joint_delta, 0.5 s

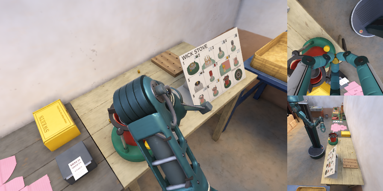R joints -93 23 111 -45 -108 -133, 146 416 287, 8 5 -100, -92 -37 -9, 7, tips 0 -10 152, 10 6 152, -12 7 152. Torso joints 822. Base. Camera -14 216 707, 32 61 -72, 84 -54 -9

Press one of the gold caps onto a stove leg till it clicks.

R582629248599599550542t497530480i452482450m548475437 B500500500
